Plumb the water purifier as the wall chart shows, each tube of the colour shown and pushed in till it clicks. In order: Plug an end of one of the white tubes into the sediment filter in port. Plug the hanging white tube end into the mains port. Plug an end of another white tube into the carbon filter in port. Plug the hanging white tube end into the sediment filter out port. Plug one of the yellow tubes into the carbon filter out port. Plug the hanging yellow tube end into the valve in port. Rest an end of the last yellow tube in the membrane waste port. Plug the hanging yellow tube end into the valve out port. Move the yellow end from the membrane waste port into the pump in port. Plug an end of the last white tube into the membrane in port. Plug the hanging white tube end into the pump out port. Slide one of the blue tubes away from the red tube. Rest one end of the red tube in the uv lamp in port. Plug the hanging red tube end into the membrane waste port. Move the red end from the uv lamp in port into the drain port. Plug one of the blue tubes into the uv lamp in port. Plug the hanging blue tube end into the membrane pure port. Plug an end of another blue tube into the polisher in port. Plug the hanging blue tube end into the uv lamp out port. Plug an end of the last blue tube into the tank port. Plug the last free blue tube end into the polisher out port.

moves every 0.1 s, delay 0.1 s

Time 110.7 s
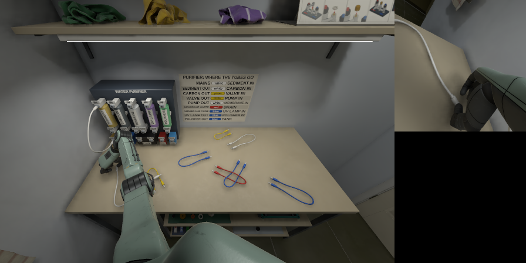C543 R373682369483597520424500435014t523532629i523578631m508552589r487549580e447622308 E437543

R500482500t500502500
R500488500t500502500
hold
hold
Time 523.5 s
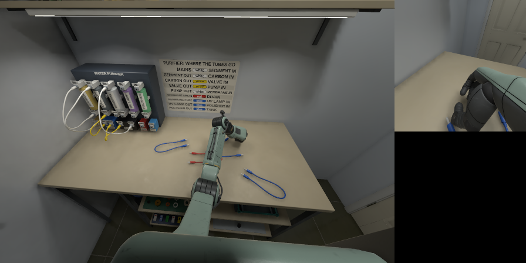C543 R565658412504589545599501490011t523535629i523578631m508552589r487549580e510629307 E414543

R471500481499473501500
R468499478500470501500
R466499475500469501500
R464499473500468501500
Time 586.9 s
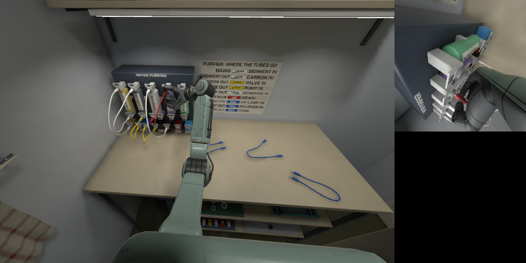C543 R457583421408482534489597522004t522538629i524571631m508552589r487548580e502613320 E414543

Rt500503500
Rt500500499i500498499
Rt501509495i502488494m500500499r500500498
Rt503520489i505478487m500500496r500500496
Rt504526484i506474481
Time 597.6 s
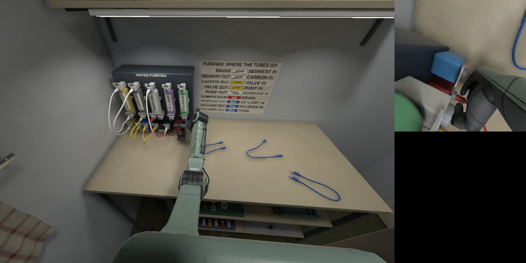C543 R466653422410526536527596498012t522534629i523578631m508553588r486548579e498624314 E414543

R511492494r500500501
R513485491500500499500m500500501
R511480488501501494500
R507478484501501487500
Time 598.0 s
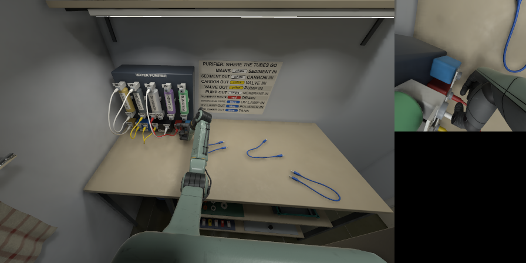C543 R471649419411528536529596498011t522535629i523578631m508553589r487548580e500626312 E414543

R501483482501502480500
R497489481502505475500
R492495481503508473500
R487500481505509473500
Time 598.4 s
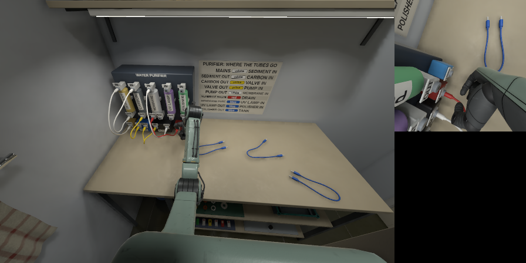C543 R472644411426553542557582498011t522535629i523578631m508553589r487548580e494630309 E414543

R485503482505509477500
R487503486505508484500
R492502492503505491500
R496502497501502496500
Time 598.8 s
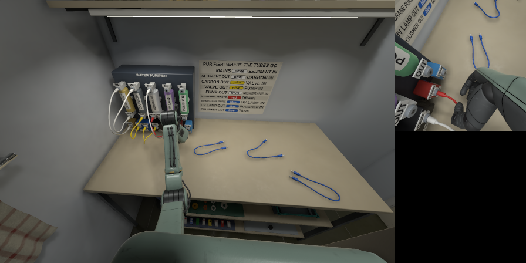C543 R468645405451568555578562494011t522535629i523578631m508553589r487548580e481637302 E414543

R499501500
hold
hold
B498500500
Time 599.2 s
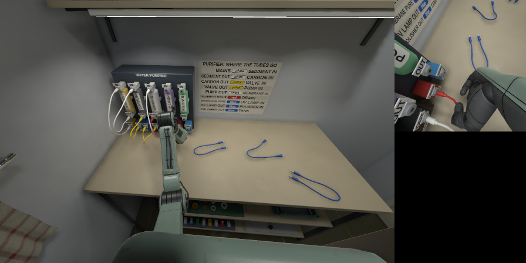C543 R467645404452569555580560494011t522535629i523578631m508553589r487548580e479638301 E414543

B489500502
B476500505
B465500508
B456500510
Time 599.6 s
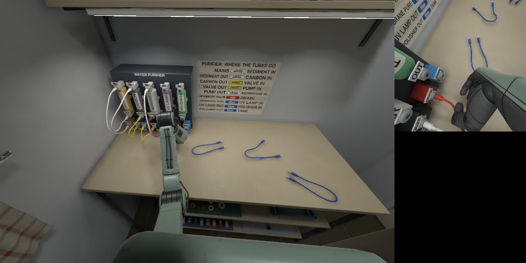C543 R468646404453569555580560494011t522535629i523578631m508553589r487548580e478638301 E414543

B449499511
B447499512
B448500510
B452500508
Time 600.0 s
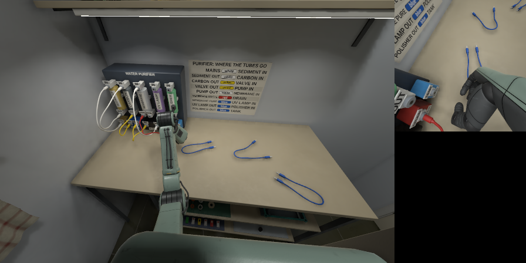C543 R467645405452569555580560494011t522535629i523578631m508553589r487548580e479638301 E414543

B459500509
B469500508
B482500505
B492500500
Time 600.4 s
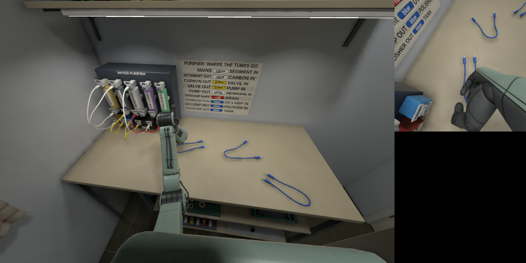C543 R467645405452568555579561494011t522535629i523578631m508553589r487548580e477638301 E414543

B491500491
B480500479
R504499500 B467501467
B456502457
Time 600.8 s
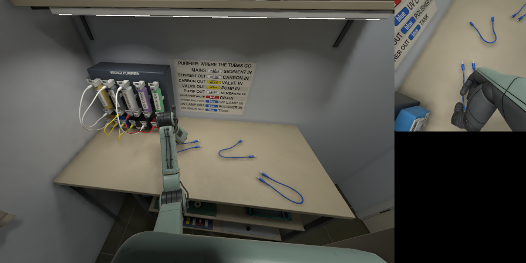C543 R468646404453569555580560494011t522535629i523578631m508553589r487548580e478638301 E414543

B450502453
R501499499 B448502452
B449502452
B453502455
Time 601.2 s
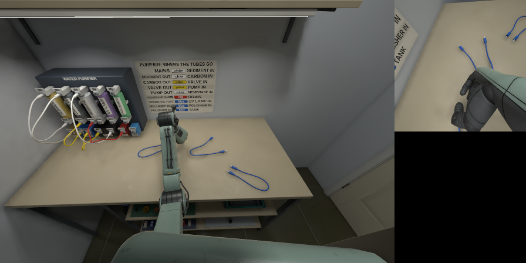C543 R468645404452569555580560494011t522535629i523578631m508553589r487548580e479638301 E414543

R500500500 B461501462
B472501473
R496500499 B484501484
R495500499 B497500492
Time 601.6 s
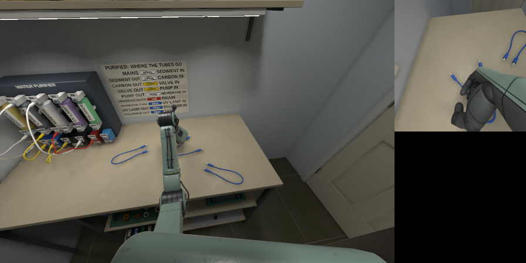C543 R467645405452568555579561494011t522535629i523578631m508553589r487548580e477638301 E414543

B509500488
B520500474
R500501501 B529499459
B534499449
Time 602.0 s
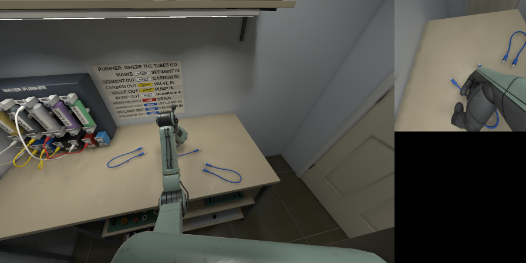C543 R467645404452568555579560494011t522535629i523578631m508553589r487548580e479638301 E414543

R501500501 B536498447
B535499449
B530499457
R500500499 B523499468
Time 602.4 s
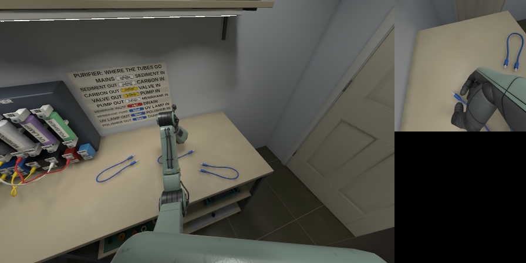C543 R468645405452569555580560494011t522535629i523578631m508553589r487548580e480638301 E414543

B513500482
R500499499
hold
hold
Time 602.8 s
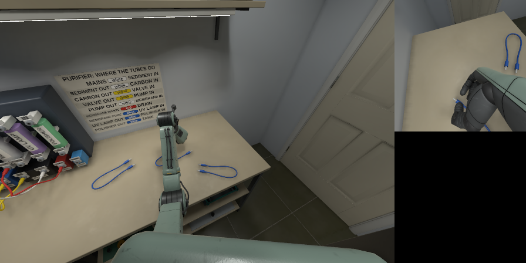C543 R468645404452569555580560494011t522535629i523578631m508553589r487548580e479638301 E414543

hold
hold
hold
R500500500
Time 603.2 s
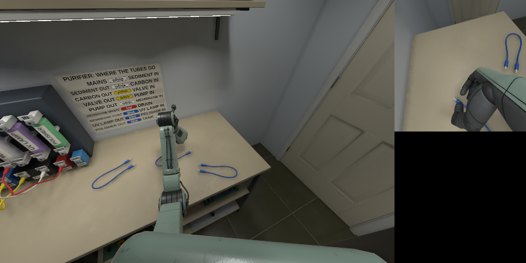C543 R468645404452569555580560494011t522535629i523578631m508553589r487548580e479638301 E414543

hold
hold
E502500
E519500
E549500
